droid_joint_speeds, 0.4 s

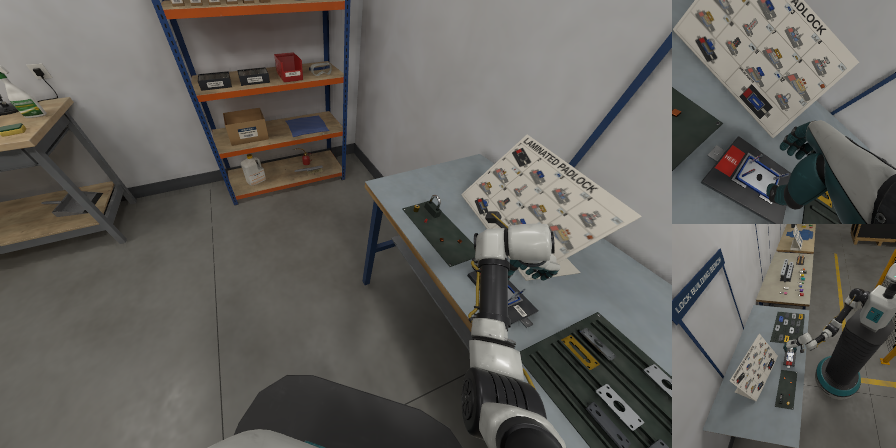R joints 29 5 79 -26 -83 48, 557 -358 106, 0 -4 -100, 61 -79 4, 52, tips 15 13 125, 21 80 125, 4 80 125, -13 81 122, -28 83 109. Torso joints 441. Base. Camera 70 18 691, 66 18 -73, 26 -96 0

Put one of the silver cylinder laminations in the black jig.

[0.01, 0.01, 0.04, 0.01, -0.04, -0.02, 0.46, 0.000, 0.000, 0.000, 0.000, 0.000, 0.000, 0.000, 0.000, 0.000, 0.000, 0.000, 0.000, 0.000, 0.000, 0.000, 0.000, 0.000, 0.000, 0.000]
